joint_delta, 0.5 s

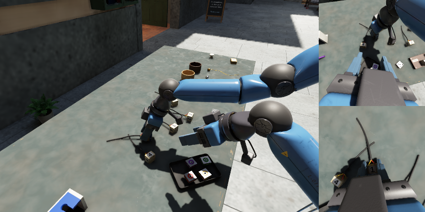R joints -9 43 40 5 -60 -12, 746 -91 25, 38 14 -91, 34 -94 0, 30. L joints -27 5 116 -5 -75 -3, 554 -5 161, 69 -25 -68, -45 -89 -12, 56. Torso joints 674. Camera 508 401 550, 28 -77 -58, -94 -35 1

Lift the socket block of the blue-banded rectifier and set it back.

R498535538495355580486
